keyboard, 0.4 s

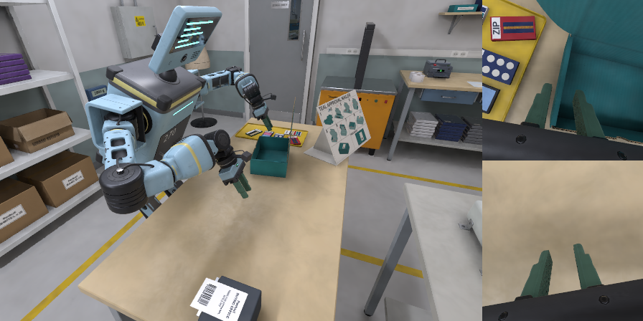R 5 536 688, 45 88 -12, -28 1 -96, 30. L 139 513 1200, 46 88 -11, -23 0 -97, 30. Base. Camera 650, -1 51 86, 100 2 0

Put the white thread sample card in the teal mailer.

B 3 25 0.7
